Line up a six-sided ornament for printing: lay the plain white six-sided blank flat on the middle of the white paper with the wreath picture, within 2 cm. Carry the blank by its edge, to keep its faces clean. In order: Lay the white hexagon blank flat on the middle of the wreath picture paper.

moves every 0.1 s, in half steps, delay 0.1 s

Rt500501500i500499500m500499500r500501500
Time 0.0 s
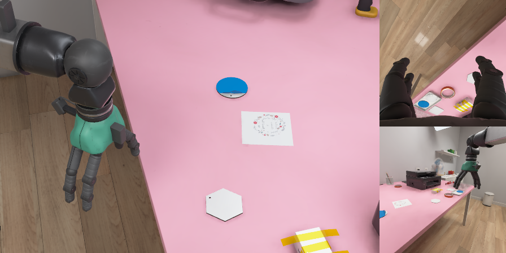C543 R463697430500600500549500587126t518426647i518574647m482574647r482426647e439636439

R519500505497500496500t500509500i500491500m500491500r500509500
R547500512497500492500t500512500i500488500m500488500r500512500
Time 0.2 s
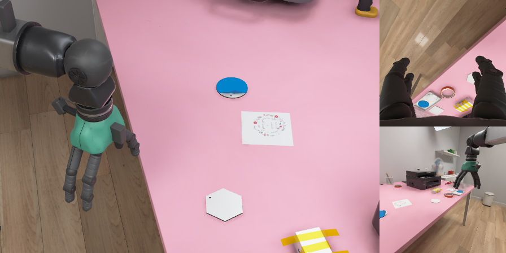C543 R464697430501600499549500587126t518429647i518571647m482571647r482429647e440636439

R574500520494500489500t500511500i500489500m500489500r500511500
R593498525491500485500t500508499i500490499m500490499r500510499
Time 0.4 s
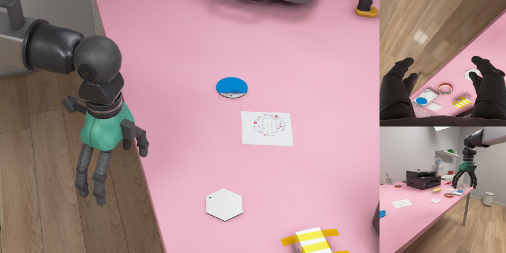C543 R475697433506600496550500587106t518439647i518561647m482561647r482439647e445636442

R602496527491500483500t500506500i500496500m500496500r500504500
R604494527491498481500t500505500i500496500m500496500r500504500
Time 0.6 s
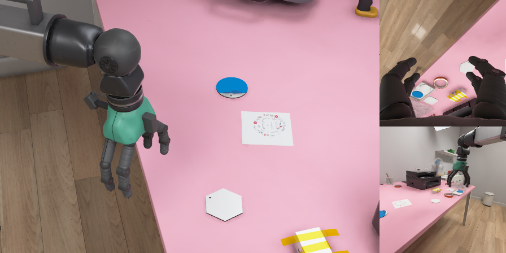C543 R484697435511599493550500587099t518442647i518557647m482557647r482443647e453636446

R604492527491498481500t500497501i500494501m500494501r500506501
R604492527491500483500t500508502i500477500m500477500r500523500
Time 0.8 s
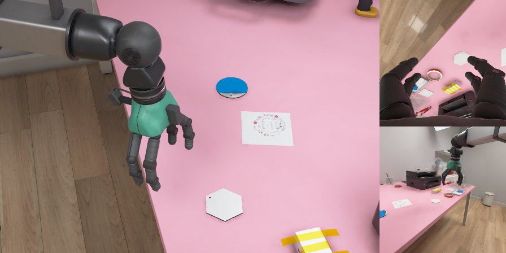C543 R498696439519598489549500587096t518442647i518554647m482554647r482446647e460636450

R604490529491500483500t500502500i500499500m500499500r500501500
R604488527491500481500t500509500i500492500m500492500r500508500
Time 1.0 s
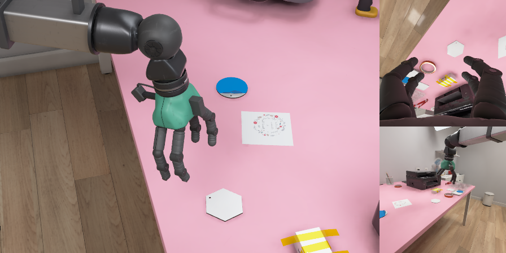C543 R510695442525596486549500587083t518447648i518546648m482546648r482454648e468636454

R589488524491500483500t500498498i500510499m500510499r500490499
R568490519494500489500t500498499i500507499m500507499r500493499
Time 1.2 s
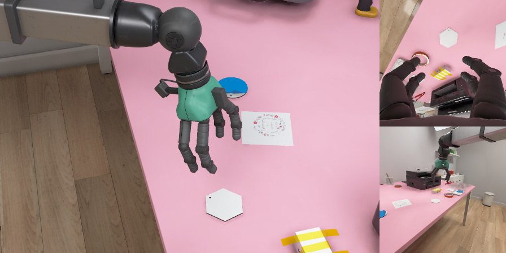C543 R518694444530594483549500587081t518449647i518546647m482546647r482454647e475636458

R540494511497500492500
R515498504
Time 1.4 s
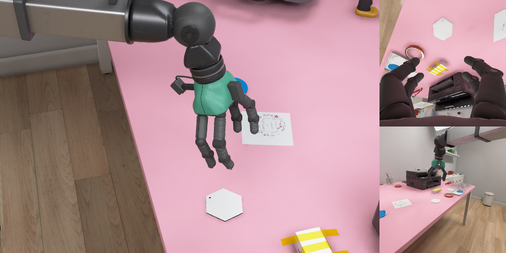C543 R523693445532593482549500587091t518446647i518553647m482553647r482447647e478636460

hold
hold
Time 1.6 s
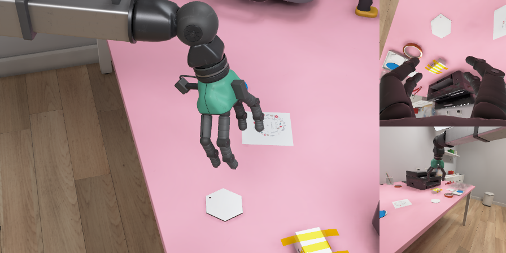C543 R523693445533593482549500587092t518446647i518554647m482554647r482446647e478636460

hold
R500504500
R500514500e500514500
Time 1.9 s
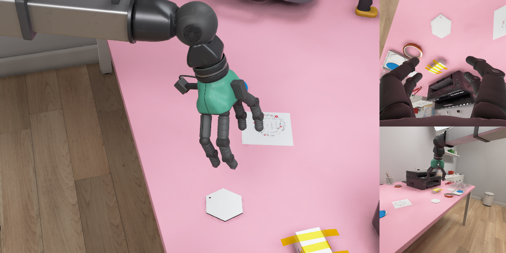C543 R523693445533593482549500587092t518446647i518554647m482554647r482446647e478636460

R500528500e500528500
R500540500e500538500
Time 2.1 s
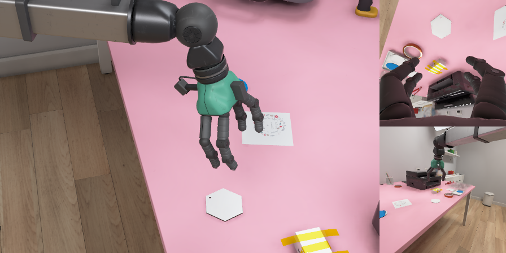C543 R523696445533593482549500587092t518446647i518554647m482554647r482446647e478639460

R500550500e504544499
R500556500e506544497
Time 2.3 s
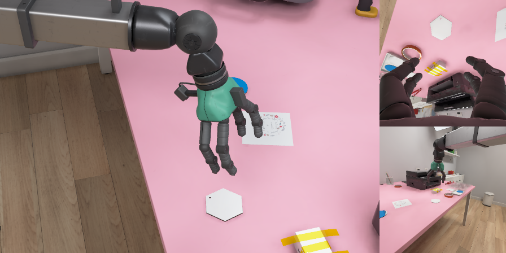C543 R523700445533593482549500587092t518446647i518554647m482554647r482446647e478644460

R500556500e506544497
R500554500e504544499
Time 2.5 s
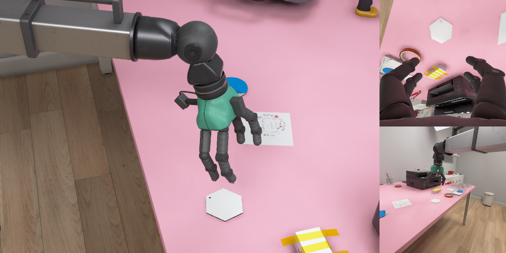C543 R523705445531593482549500587092t518446647i518554647m482554647r482446647e479649460

R500556500e502544500
R500552500e500544500
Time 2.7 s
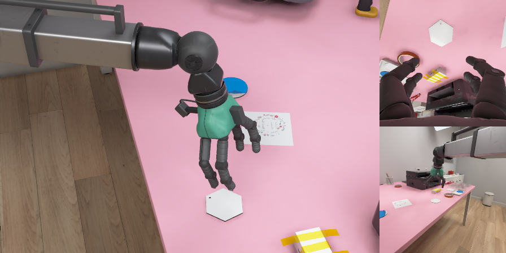C543 R523710445531593483549500587092t518446647i518554647m482554647r482446647e479654460

R500554500e502544500
R500552500e500544500
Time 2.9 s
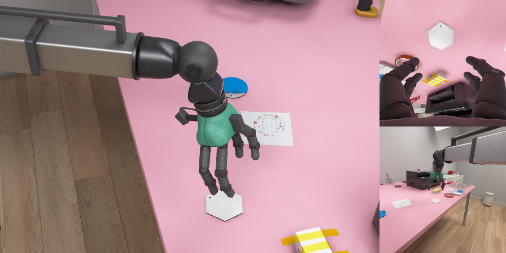C543 R523716445531593483549500587092t518446647i518554647m482554647r482446647e479659460

R500554500e502544500
R500552500e500544500
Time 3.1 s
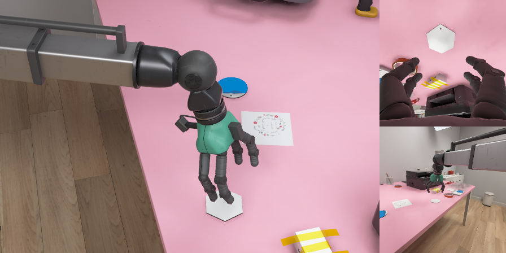C543 R523720445531593483549500587092t518446647i518554647m482554647r482446647e479664460

R500544500e496544503
R500532500e494534503
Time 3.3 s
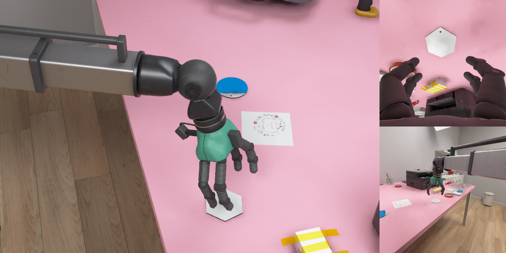C543 R523725445532593482549500587092t518446647i518554647m482554647r482446647e479669460

R500514500e498516502
hold
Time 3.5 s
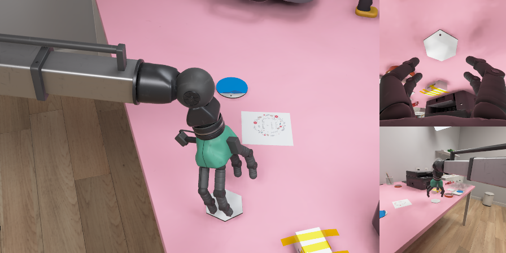C543 R523728445533593482549500587092t518446647i518554647m482554647r482446647e478671460

hold
R500500500
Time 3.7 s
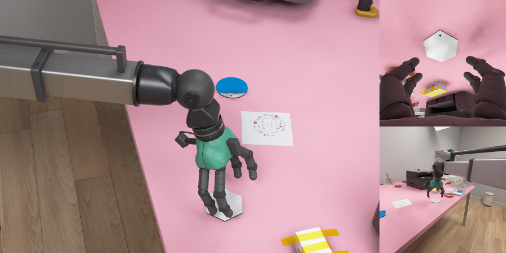C543 R523728445533593482549500587092t518446647i518554647m482554647r482446647e478671460

hold
R500502500
R500504500
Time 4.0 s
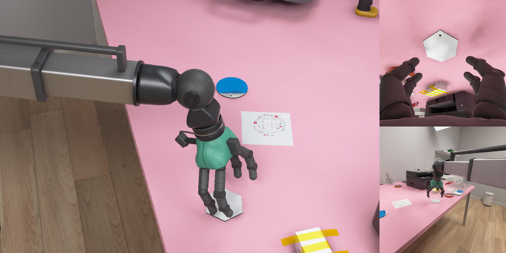C543 R523728445533593482549500587092t518446647i518554647m482554647r482446647e478671460

R500506500
R500506500
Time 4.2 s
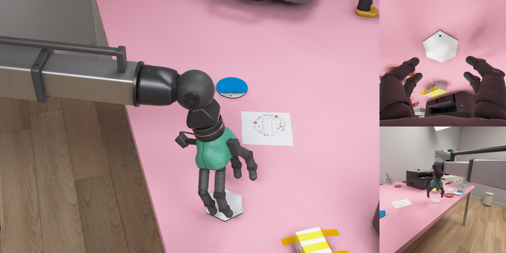C543 R523729445533593482549500587092t518446647i518554647m482554647r482446647e478672460

R500506500
R500508500
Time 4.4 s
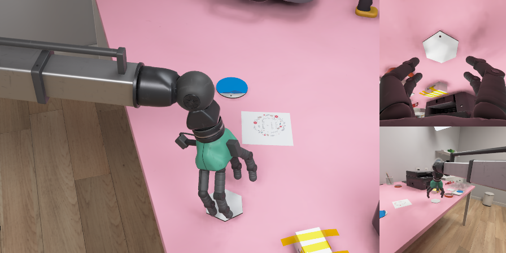C543 R523729445533593482549500587092t518446647i518554647m482554647r482446647e478672460

R500508500
R500510500
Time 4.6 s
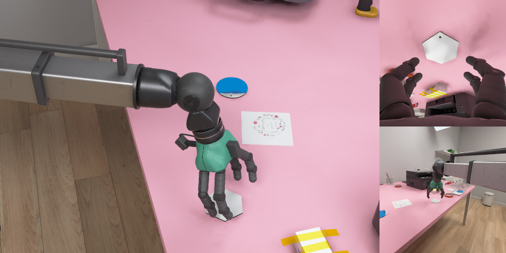C543 R523730445533593482549500587092t518446647i518554647m482554647r482446647e478673460

R500510500
R500510500
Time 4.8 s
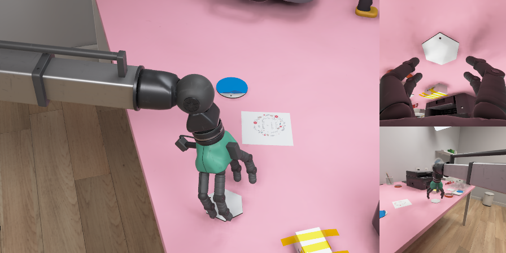C543 R523732445533593482549500587092t518446647i518554647m482554647r482446647e478674460

R500508500
R500510500
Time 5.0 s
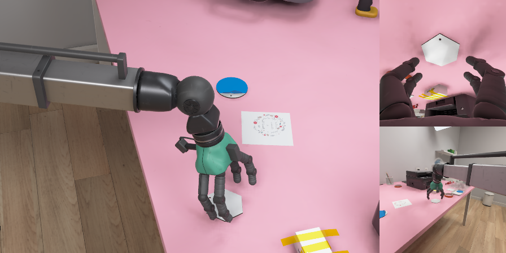C543 R523733445533593482549500587092t518446647i518554647m482554647r482446647e478675460

R500510500
R500510500
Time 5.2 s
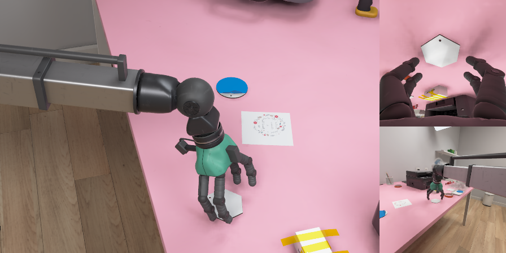C543 R523734445533593482549500587092t518446647i518554647m482554647r482446647e478677460

R500510500
R500510500
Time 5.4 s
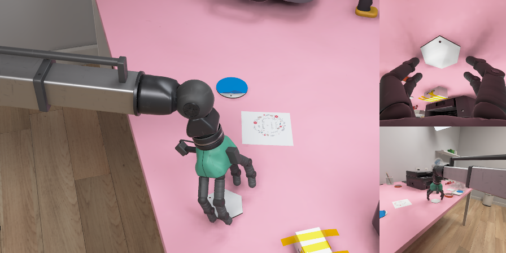C543 R523735445533593482549500587092t518446647i518554647m482554647r482446647e478678460

R500508500
R500506500
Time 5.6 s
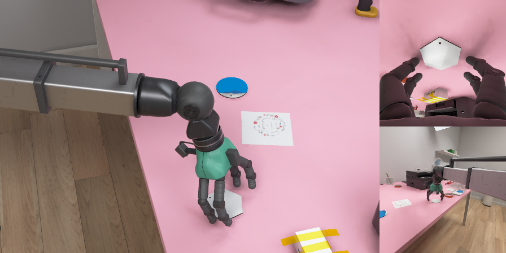C543 R523736445533593482549499587092t518446647i518554646m482554647r482446647e478679460

R500500500
hold
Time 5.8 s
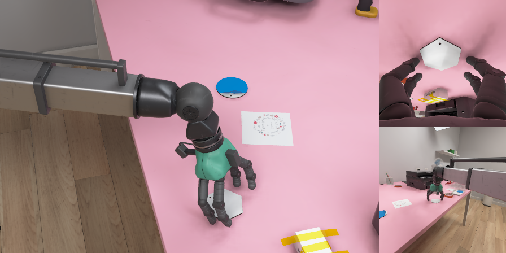C543 R523736445533593482549499587092t518446647i518554646m482554647r482446647e478679460

hold
hold
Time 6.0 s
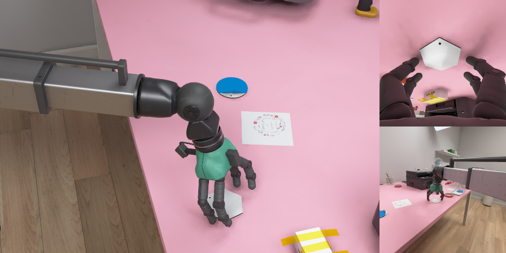C543 R523735445533593482549500587092t518446647i518554646m482554647r482446647e478678460

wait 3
R500498500
hold
R500498500
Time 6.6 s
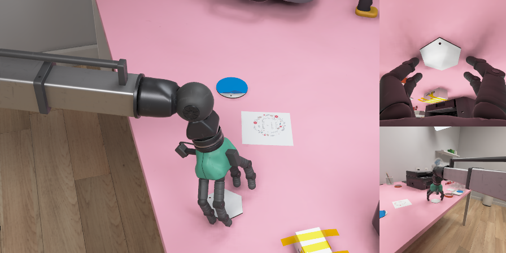C543 R523735445533593482549500587093t518446647i518554647m482554647r482446647e478678460

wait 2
Rt500509500i500493500m500493500r500507500
Rt500514500i500488500m500488500r500512500
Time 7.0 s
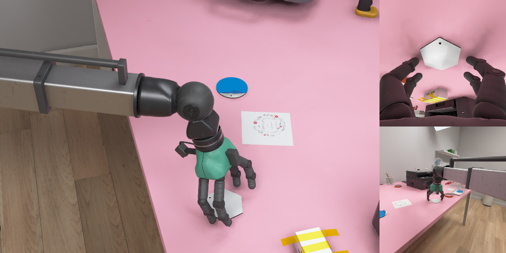C543 R523735445533593482549500587092t518446647i518554647m482554647r482446647e478678460

Ri500488500m500488500r500512500
Ri500488500m500488500r500512500
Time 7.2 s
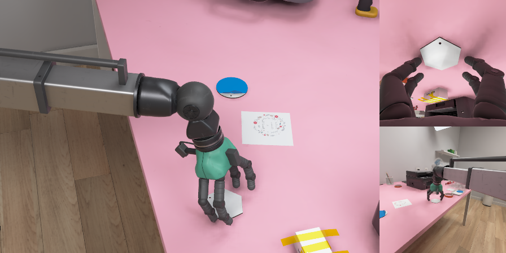C543 R523735445533593482549500587071t518458647i518545647m482544647r482456647e478678460

Ri500488500m500488500r500512500
Rt500503500i500489500m500490500r500510500
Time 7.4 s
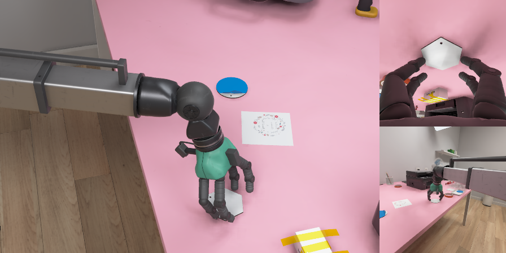C543 R523735445533593482549500587063t518459647i518538647m482538647r482462647e478678460

Rt500508500i500495500m500495500r500505500
Rt500501500i500499500
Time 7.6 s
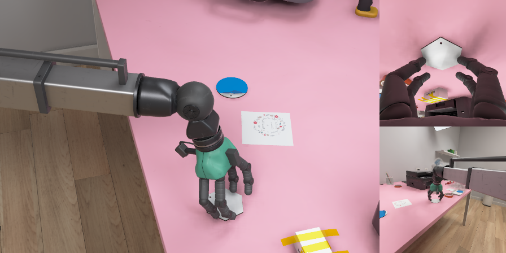C543 R523735445533593482549500587057t518461647i518534647m482533647r482467647e478678460

Rt500502500i500494499m500495499r500505499
Rt500506499i500489498m500489498r500511498
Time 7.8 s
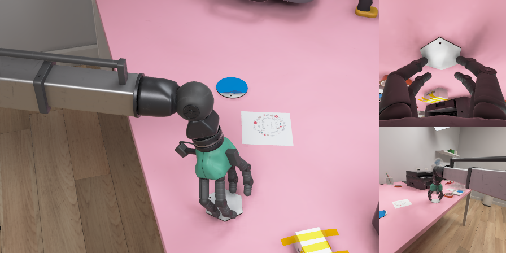C543 R523735445533593482549500587055t518462647i518534646m482531646r482469646e478678460

Rt500510498i500484497m500485497r500515497
hold
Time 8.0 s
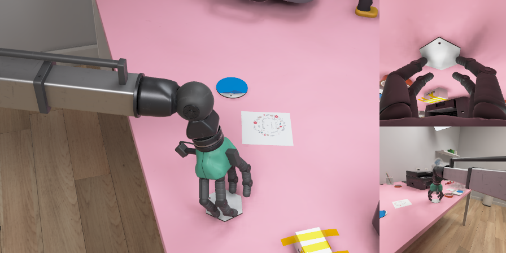C543 R523735445533593482549500587055t518462647i518534646m482521644r482479644e478678460

hold
Rm500498500r500502500
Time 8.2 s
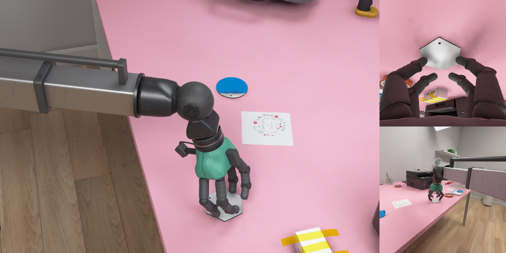C543 R523735445533593482549500587055t518462646i518534646m482518644r482482644e478678460

hold
R500496500
R500484500e500484500
